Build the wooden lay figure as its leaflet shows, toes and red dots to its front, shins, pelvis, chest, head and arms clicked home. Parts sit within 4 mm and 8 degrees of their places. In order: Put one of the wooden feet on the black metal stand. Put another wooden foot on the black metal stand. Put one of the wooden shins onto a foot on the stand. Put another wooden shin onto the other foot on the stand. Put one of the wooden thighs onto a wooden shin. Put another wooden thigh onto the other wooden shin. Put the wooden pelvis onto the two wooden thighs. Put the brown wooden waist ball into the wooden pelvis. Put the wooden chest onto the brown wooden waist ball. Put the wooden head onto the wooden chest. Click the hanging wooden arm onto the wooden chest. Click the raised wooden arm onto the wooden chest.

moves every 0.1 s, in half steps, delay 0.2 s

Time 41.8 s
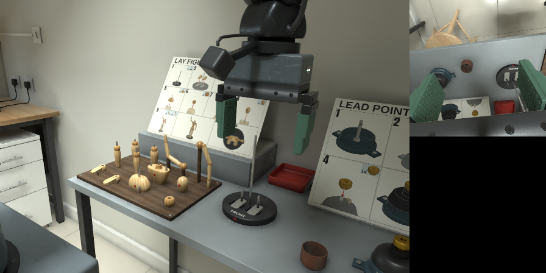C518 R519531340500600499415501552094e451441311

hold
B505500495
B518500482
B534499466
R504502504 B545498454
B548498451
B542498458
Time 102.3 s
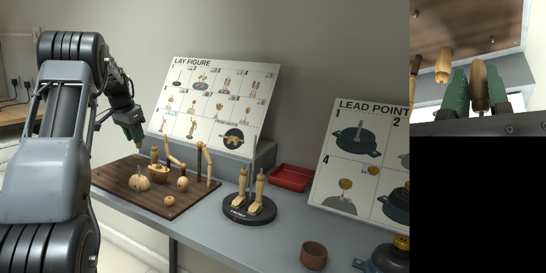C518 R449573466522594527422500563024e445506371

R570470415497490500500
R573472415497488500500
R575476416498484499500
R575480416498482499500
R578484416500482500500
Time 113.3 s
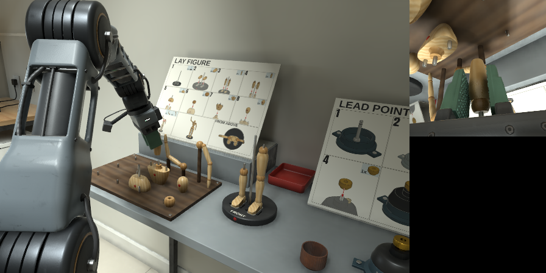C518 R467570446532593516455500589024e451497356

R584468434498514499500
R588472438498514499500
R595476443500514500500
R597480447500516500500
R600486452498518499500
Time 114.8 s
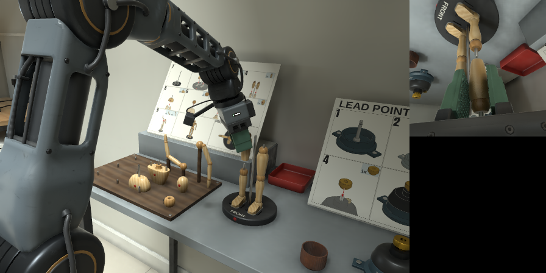C518 R523558411535594504486501599024e462492340

R500506500
R500510500
R500512500
R499512502
R499512502
R500512500
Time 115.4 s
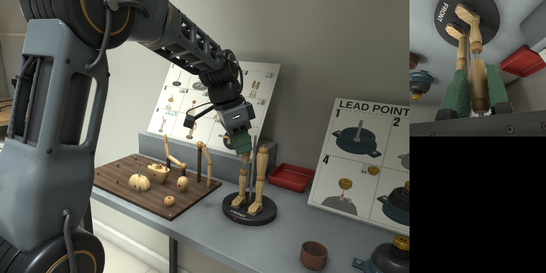C518 R523560411535594504486501599024e462492340

R500510500
R500512500
R500512500
R500512500
R500510500
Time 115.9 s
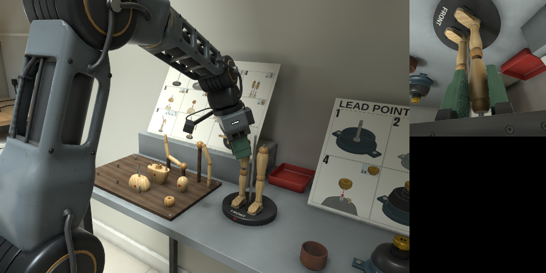C518 R523564411535594504486501599024e463492341

R500510500
hold
R502500501500500500500
hold
hold
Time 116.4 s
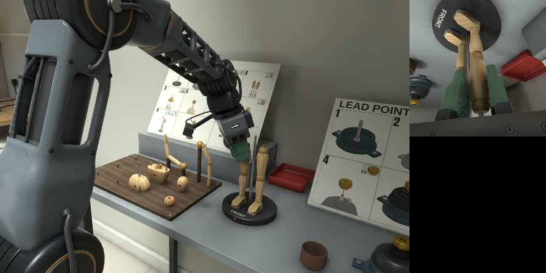C518 R523565411536593504486501599024e463492341

R500500500
hold
hold
R500500500499500502510
hold
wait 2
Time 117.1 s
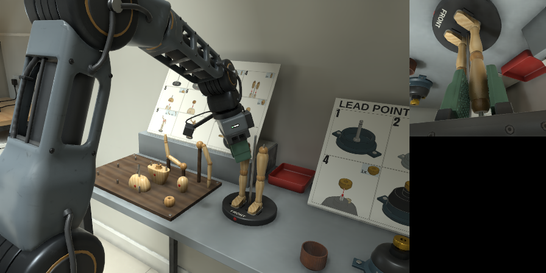C518 R523565411535594504486501599024e463492341

hold
hold
hold
hold
hold
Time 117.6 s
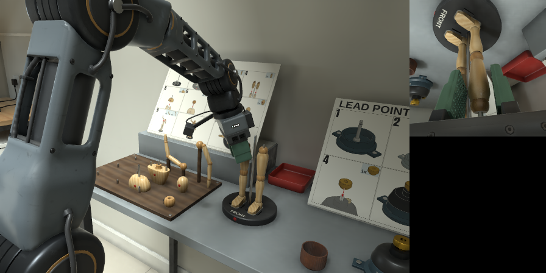C518 R523565411535594504486501599034e463492342

hold
R486488499
R470476496502500501540
R456470498503496500540
R446474500501490498540
R428486509500480497540
R413498520500470497540
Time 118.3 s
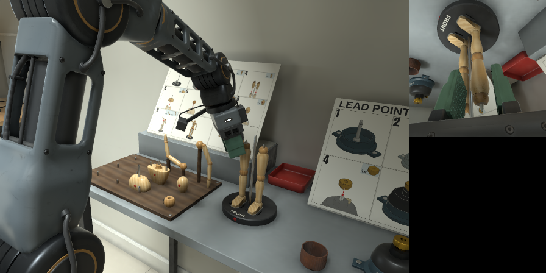C518 R518561411535594505485500599034e460491338

R403510528501464498536
R401516528501464498500
R401524528501462498500
R401530528501462498500
R405534526503462497500
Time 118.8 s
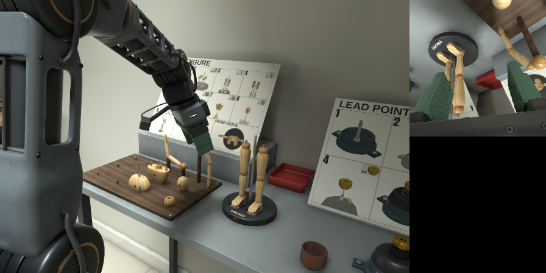C518 R493561417535592516457501590079e453489332

R408540526503464497500
R413546522501464498500
R418550519503462500500
R426554515503462500500
R434556512503466500500
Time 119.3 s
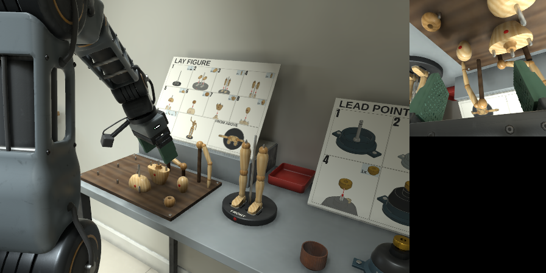C518 R471570423531591527432501573084e451489333

R451552504503474500500
R467540499503482500500
R483520499
R496508499
hold
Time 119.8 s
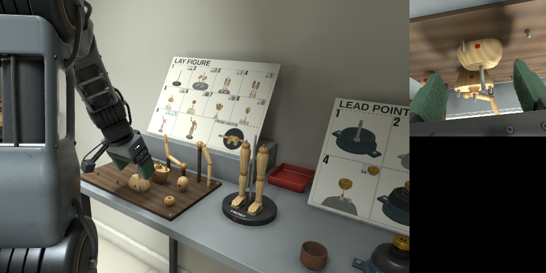C518 R456583426523590537415501552084e449490338

R500500500500498500500
hold
hold
R511500512
R520502523499502502500
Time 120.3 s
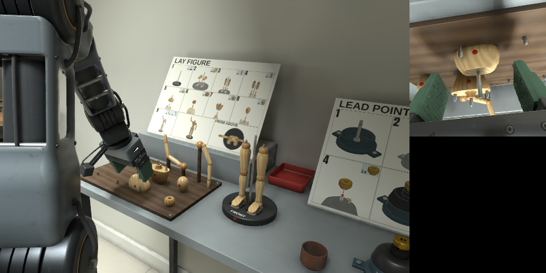C518 R455584426523590537414501551084e449490339

R519516528
R511530522
R506538512
R502536504
R500530500
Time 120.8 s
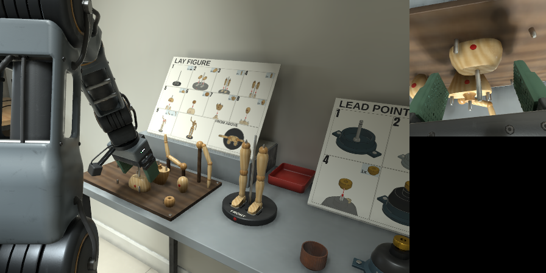C518 R458588431522591536414500552084e449493346

R500524500
R500514500
hold
hold
R500500500500500500460
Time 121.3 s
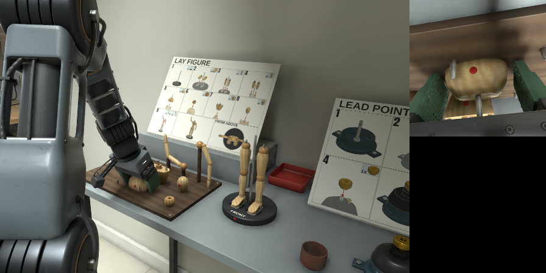C518 R458595431522590536414500552084e449494350

R500500500500500500460
R500500500500500500460
R500498500500500500460
R500500500500500500460
R500500500500500500490
R500500500500500500490
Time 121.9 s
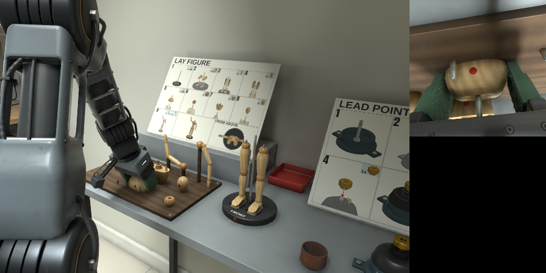C518 R458595431522590536414500552068e449494350

R500500500500500500490
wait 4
R500480500
R501460498
R504446498
R514444496
R540442491
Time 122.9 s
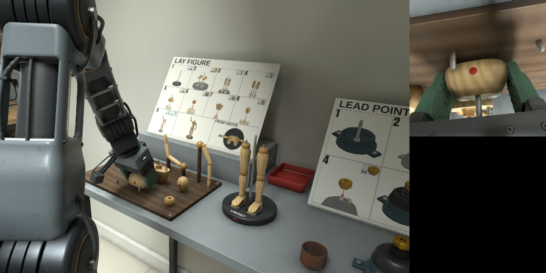C518 R458591431522590536414500552067e449493347

R568440483
R586442476500502500500
R588442473
R591444473500504497500
R592444474500506497500
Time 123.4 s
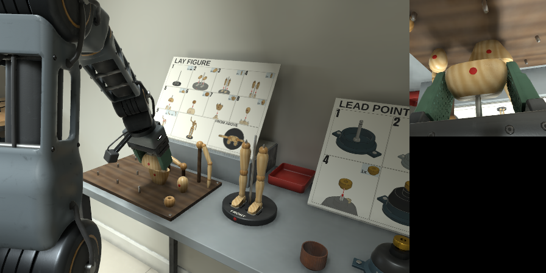C518 R471575427522591536415500552067e452490336

R592444474
R594444473500504500500
R592442471500506500500
R592444474498506499500
R592444474498506499500
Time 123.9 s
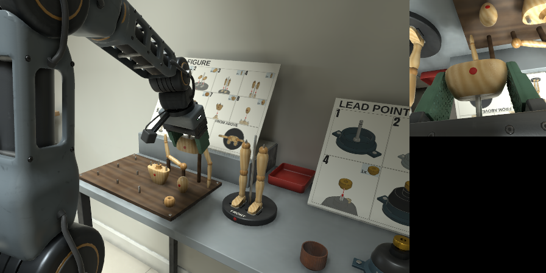C518 R497559419523591535416500555067e453489327

R594446475500506500500
R594454475500506500500
R594468478498506499500
R578488483
R553504488
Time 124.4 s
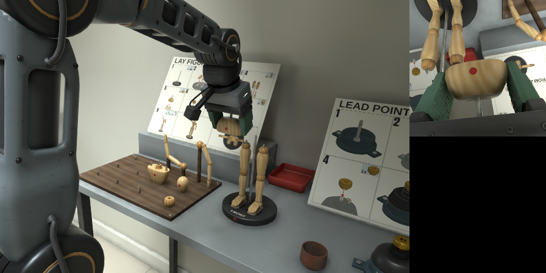C518 R521545412525591534419500559067e458489330

R528506494
R510502498501500498500
hold
hold
R499502502
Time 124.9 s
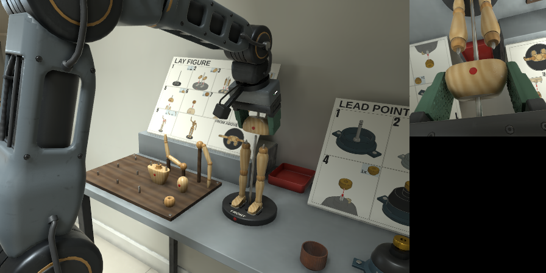C518 R531545409526591533420501560067e461490332

R499506502
R499510502
R499512502
R500510500
R500510500
